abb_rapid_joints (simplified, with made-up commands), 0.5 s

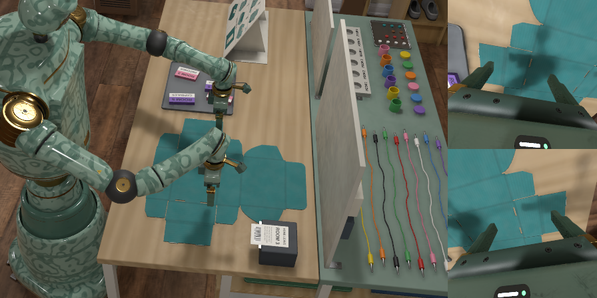R joints 69 18 -57 68 100 -121 82, 578 -142 132, 0 5 -100, 0 -100 -5, 110. L joints 70 23 -59 70 102 -119 78, 578 171 130, 0 -5 -100, -1 -100 5, 110. Torso joints 335. Base. Camera 611 -1272 1476, 0 70 -72, 100 7 6
T_ROB_R: MoveAbsJ [69.1,18.1,-56.9,68.5,100.0,-121.3,81.6], v10, fine, tool0;
T_ROB_R: g_MoveTo 110.0;
T_ROB_L: MoveAbsJ [69.6,22.6,-58.8,70.0,101.6,-118.7,78.2], v10, fine, tool0;
T_ROB_L: g_MoveTo 110.0;
Set_torso [335.0];
Set_base [0.0,0.0,0.0];

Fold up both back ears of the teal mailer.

T_ROB_R: MoveAbsJ [73.5,22.0,-61.5,74.8,105.1,-120.7,86.1], v80, fine, tool0;
T_ROB_L: MoveAbsJ [74.0,26.2,-63.0,76.1,106.1,-118.2,82.4], v80, fine, tool0;
Set_torso [287.7];
Set_base [0.2,0.2,0.0];
